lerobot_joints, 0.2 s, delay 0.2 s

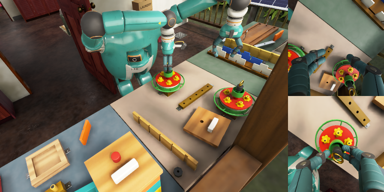R joints 149 39 -92 102 122 -78 123, 391 52 147, 1 0 -100, 82 -57 1, 29, tips 0 -23 145, 12 23 147, -12 23 147. L joints 144 82 -100 94 -64 97 83, 507 300 192, -3 1 -100, 72 70 -2, 53, tips 0 36 145, 12 -35 147, -12 -35 147. Torso joints 377. Base. Camera 996 -331 654, -67 25 -70, 44 89 -10
{"right_j1.pos": 149.3, "right_j2.pos": 39.1, "right_j3.pos": -92.3, "right_j4.pos": 102.2, "right_j5.pos": 122.3, "right_j6.pos": -77.9, "right_j7.pos": 123.4, "right_grip.pos": 23, "right_thumb_x.pos": 0.0, "right_thumb_y.pos": -23.5, "right_thumb_z.pos": 145.0, "right_index_x.pos": 11.5, "right_index_y.pos": 23.3, "right_index_z.pos": 146.7, "right_middle_x.pos": -11.5, "right_middle_y.pos": 22.6, "right_middle_z.pos": 146.8, "left_j1.pos": 144.3, "left_j2.pos": 82.5, "left_j3.pos": -100.1, "left_j4.pos": 93.7, "left_j5.pos": -64.2, "left_j6.pos": 97.1, "left_j7.pos": 83.3, "left_grip.pos": 42, "left_thumb_x.pos": 0.0, "left_thumb_y.pos": 35.9, "left_thumb_z.pos": 145.4, "left_index_x.pos": 11.5, "left_index_y.pos": -34.5, "left_index_z.pos": 146.7, "left_middle_x.pos": -11.5, "left_middle_y.pos": -34.7, "left_middle_z.pos": 146.6, "t1.pos": 376.5, "forward.pos": 0.0, "left.pos": 0.0, "turn_left.pos": 0.0}

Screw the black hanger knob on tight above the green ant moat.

{"right_j1.pos": 143.4, "right_j2.pos": 38.8, "right_j3.pos": -84.7, "right_j4.pos": 102.1, "right_j5.pos": 117.3, "right_j6.pos": -84.1, "right_j7.pos": 77.3, "right_grip.pos": 23, "right_thumb_x.pos": 0.0, "right_thumb_y.pos": -23.6, "right_thumb_z.pos": 145.0, "right_index_x.pos": 11.5, "right_index_y.pos": 23.4, "right_index_z.pos": 146.6, "right_middle_x.pos": -11.5, "right_middle_y.pos": 22.4, "right_middle_z.pos": 147.0, "left_j1.pos": 144.3, "left_j2.pos": 82.5, "left_j3.pos": -100.1, "left_j4.pos": 93.7, "left_j5.pos": -64.2, "left_j6.pos": 97.0, "left_j7.pos": 83.3, "left_grip.pos": 43, "left_thumb_x.pos": 0.0, "left_thumb_y.pos": 36.2, "left_thumb_z.pos": 145.5, "left_index_x.pos": 11.5, "left_index_y.pos": -34.8, "left_index_z.pos": 146.7, "left_middle_x.pos": -11.5, "left_middle_y.pos": -35.1, "left_middle_z.pos": 146.7, "t1.pos": 376.7, "forward.pos": 0.0, "left.pos": 0.0, "turn_left.pos": 0.0}
